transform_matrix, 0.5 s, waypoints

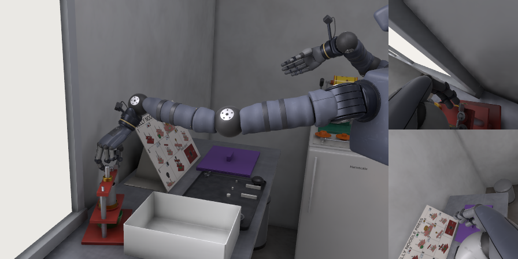R 458 109 503, 38 84 -38, 81 -50 -30, 96, tips 15 -12 123, 21 106 124, 4 106 125, -13 107 122, -28 104 102. L 487 791 189, 0 0 -100, 21 -98 0, 34, tips 16 -18 124, 23 -67 125, 6 -68 125, -10 -40 67, -22 -39 60. Base. Camera -732 1150 711, 84 -46 -30, -47 -88 4
right matrix: 0.446 0.811 0.378 0.458 0.198 -0.501 0.842 0.109 0.873 -0.301 -0.384 0.503; gripper: 0.096; thumb: 0.015 -0.012 0.123; index: 0.021 0.106 0.124; middle: 0.004 0.106 0.125; ring: -0.013 0.107 0.122; little: -0.028 0.104 0.102
left matrix: 0.978 0.211 0.000 0.487 0.211 -0.978 -0.001 0.791 -0.001 0.000 -1.000 0.189; gripper: 0.034; thumb: 0.016 -0.018 0.124; index: 0.023 -0.067 0.125; middle: 0.006 -0.068 0.125; ring: -0.010 -0.040 0.067; little: -0.022 -0.039 0.060
base: 0.000 0.000 0.000

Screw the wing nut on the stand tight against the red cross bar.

left matrix: 0.999 0.032 -0.003 0.488 0.032 -0.999 0.000 0.785 -0.003 -0.001 -1.000 0.190; gripper: 0.008; thumb: 0.016 -0.031 0.123; index: 0.023 -0.061 0.124; middle: 0.006 -0.064 0.124; ring: -0.010 -0.040 0.063; little: -0.021 -0.039 0.057
